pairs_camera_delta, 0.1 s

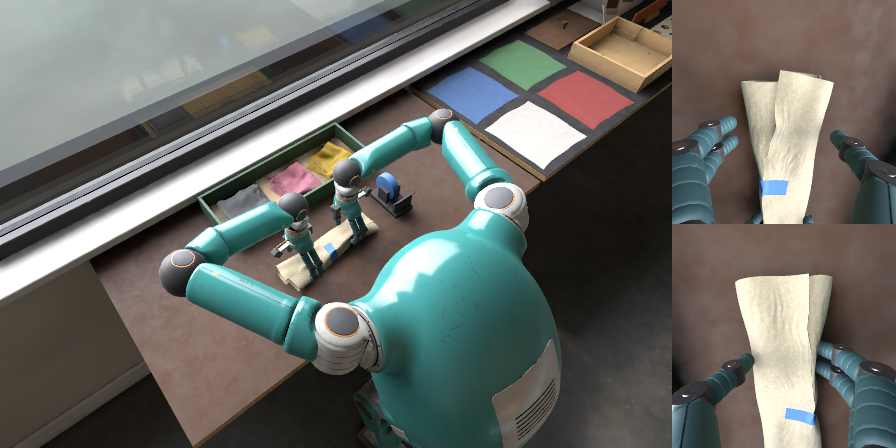R 33 16 1345, 2 61 79, 65 59 -47, 65, tips 0 -41 145, 12 41 146, -12 40 147. L -92 103 1267, 4 60 80, -65 -59 48, 102, tips 0 60 145, 12 -59 146, -12 -59 146. Base. Camera 1119, -2 -60 -80

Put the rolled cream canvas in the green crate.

R: position x=+0 y=+1 z=+1 grip=+8 thumb thumb_x=+0 thumb_y=-4 thumb_z=+0 index index_x=+0 index_y=+4 index_z=+0 middle middle_x=+0 middle_y=+4 middle_z=+0 | L: position x=+0 y=+3 z=+3 grip=+1 thumb thumb_x=+0 thumb_y=+0 thumb_z=+0 index index_x=+0 index_y=+0 index_z=+0 middle middle_x=+0 middle_y=+0 middle_z=+0 | base forward=+0 left=+0 turn_left=+0.0
